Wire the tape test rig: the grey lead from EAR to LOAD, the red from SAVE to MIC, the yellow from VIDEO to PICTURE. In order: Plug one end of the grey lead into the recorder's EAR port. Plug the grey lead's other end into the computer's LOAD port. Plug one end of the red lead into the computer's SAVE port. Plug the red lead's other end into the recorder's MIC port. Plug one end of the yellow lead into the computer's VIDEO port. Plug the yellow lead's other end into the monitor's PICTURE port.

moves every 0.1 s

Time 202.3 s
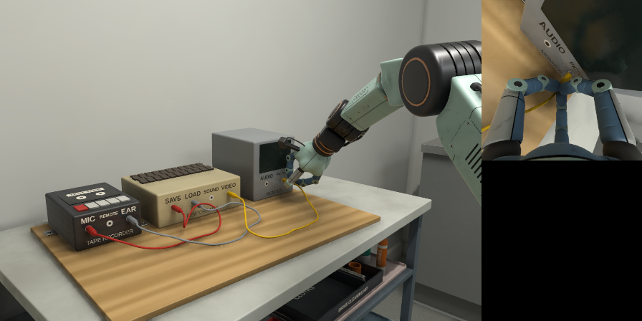C514 R532581512456573553553473580001t500489633i504502630m491505634e573509398

R495501508
R495501508
R495502508
R495502506
hold
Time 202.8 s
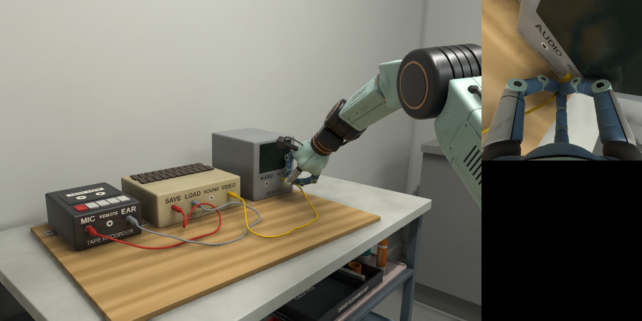C514 R531581514456573553553473580002t500489633i503502630m490505634e572510399

hold
R498502503
R500502501
R501502499
R503502498
R502501498
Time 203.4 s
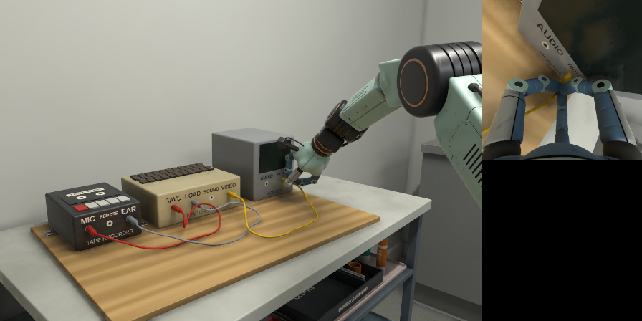C514 R532581513456572553553473580001t500490633i504503631m491506634e572509399

hold
R501500499
hold
Rt500507495m508494493
R500500500t500501497i501500498m503497495
R500500501t500491499i512506501m492503498
Rt500483500i519511502m485507499
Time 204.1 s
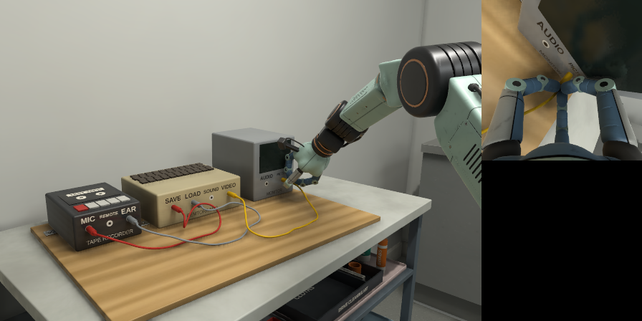C514 R532581513457572553554473580010t500486632i510505631m489507632e572509399

Rt500483501i518510502m484508500
Ri512507501m490506501
R500499500i511506502
R504498494i510506503
R509494488t500500499i510506503
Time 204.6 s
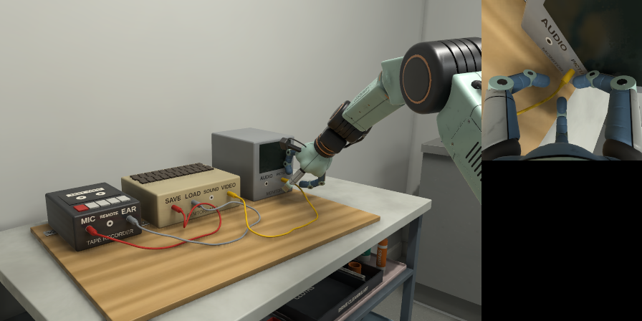C514 R534581511456572554554473580041t500472633i525514632m476514633e573508397

R513486484i505503502
R514479482499500499500i499499500
R513475479498499498500i497498500
R514473474497499496500
R515472465495498494500
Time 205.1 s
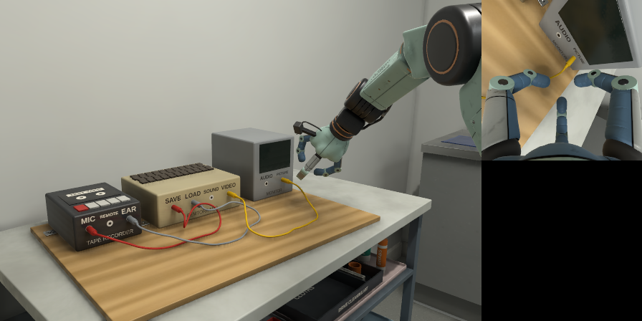C514 R541568499459575551552473581041t500472632i525514633m476514633e576497386

R516472456493496492500
R516472453491496490500
R516473454491496490500
R516475456492497491500
R514478461493497492500
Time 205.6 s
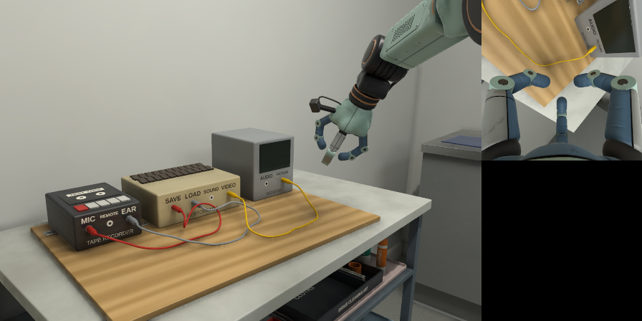C514 R550554474469587538542477588040t500472632i525514633m476514633e578485367

R510483471494497493500
R506489482496498495500
R503495492
hold
hold
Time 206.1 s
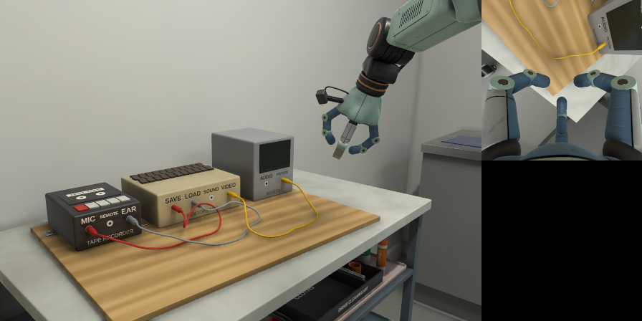C514 R553550467473590533539478590040t500472632i525514633m476514633e578482361

hold
hold
hold
hold
hold
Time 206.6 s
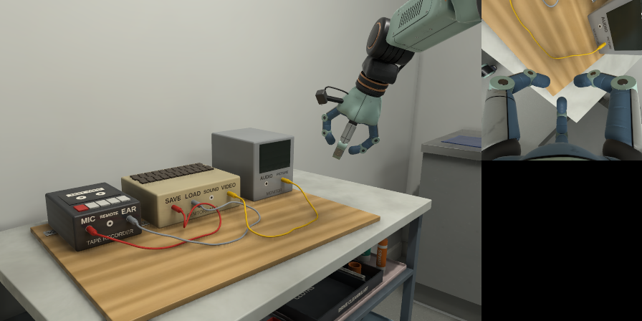C514 R553550467473590533539479590040t500472632i525514633m476514633e578482361

hold
hold
hold
hold
hold
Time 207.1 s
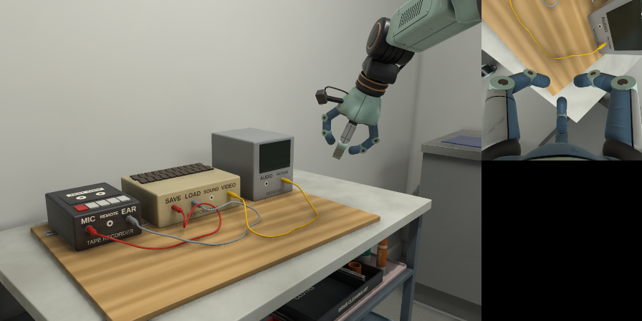C514 R553550467473590533539479590040t500472632i525514633m476514633e578482361

done
